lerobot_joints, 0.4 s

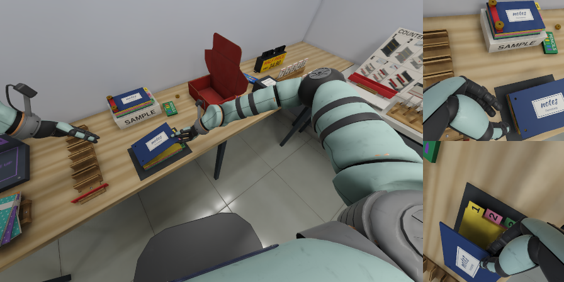R joints 89 46 -104 95 -38 18 -80, 495 28 82, 2 100 -5, 7 -6 -100, 0, tips 13 32 105, 18 43 106, 3 43 105. L joints 36 60 -8 107 123 -112 123, 471 254 180, -25 -79 -57, -63 -31 71, 19, tips 12 -24 105, 18 -55 105, 3 -55 105. Torso joints 231. Base. Camera 141 -19 544, 54 -17 -82, -25 -97 4
{"right_j1.pos": 89.1, "right_j2.pos": 45.9, "right_j3.pos": -104.0, "right_j4.pos": 94.8, "right_j5.pos": -38.1, "right_j6.pos": 17.8, "right_j7.pos": -79.6, "right_grip.pos": 0, "right_thumb_x.pos": 13.1, "right_thumb_y.pos": 32.1, "right_thumb_z.pos": 104.7, "right_index_x.pos": 17.6, "right_index_y.pos": 42.6, "right_index_z.pos": 105.6, "right_middle_x.pos": 2.7, "right_middle_y.pos": 43.3, "right_middle_z.pos": 105.0, "left_j1.pos": 35.7, "left_j2.pos": 60.0, "left_j3.pos": -7.5, "left_j4.pos": 106.6, "left_j5.pos": 122.7, "left_j6.pos": -112.4, "left_j7.pos": 122.9, "left_grip.pos": 24, "left_thumb_x.pos": 12.4, "left_thumb_y.pos": -23.6, "left_thumb_z.pos": 104.8, "left_index_x.pos": 17.7, "left_index_y.pos": -55.2, "left_index_z.pos": 105.4, "left_middle_x.pos": 3.4, "left_middle_y.pos": -55.5, "left_middle_z.pos": 105.1, "t1.pos": 231.4, "forward.pos": 0.0, "left.pos": 0.0, "turn_left.pos": 0.0}

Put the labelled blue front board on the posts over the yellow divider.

{"right_j1.pos": 88.6, "right_j2.pos": 45.4, "right_j3.pos": -104.5, "right_j4.pos": 94.7, "right_j5.pos": -38.3, "right_j6.pos": 16.0, "right_j7.pos": -79.0, "right_grip.pos": 0, "right_thumb_x.pos": 15.7, "right_thumb_y.pos": 48.6, "right_thumb_z.pos": 98.7, "right_index_x.pos": 17.0, "right_index_y.pos": 31.5, "right_index_z.pos": 100.7, "right_middle_x.pos": 3.3, "right_middle_y.pos": 39.3, "right_middle_z.pos": 103.0, "left_j1.pos": 35.7, "left_j2.pos": 60.0, "left_j3.pos": -7.6, "left_j4.pos": 106.6, "left_j5.pos": 122.7, "left_j6.pos": -112.4, "left_j7.pos": 122.9, "left_grip.pos": 24, "left_thumb_x.pos": 12.5, "left_thumb_y.pos": -23.4, "left_thumb_z.pos": 104.9, "left_index_x.pos": 17.8, "left_index_y.pos": -55.7, "left_index_z.pos": 105.4, "left_middle_x.pos": 3.5, "left_middle_y.pos": -56.3, "left_middle_z.pos": 105.1, "t1.pos": 231.4, "forward.pos": 0.0, "left.pos": 0.0, "turn_left.pos": 0.0}
